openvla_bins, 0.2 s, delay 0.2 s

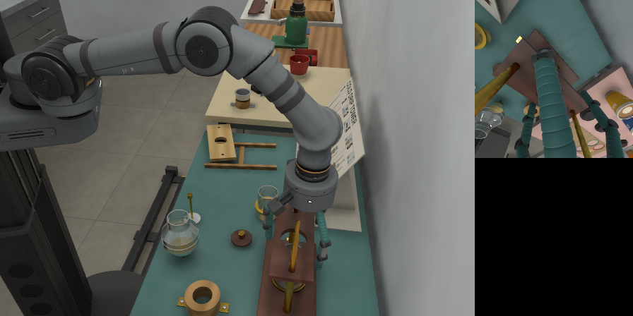R 140 184 869, 0 79 61, 99 10 -13, 128. Base. Camera 1564, 0 -80 -60

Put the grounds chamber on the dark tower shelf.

127 112 121 128 128 128 255 128 128 128
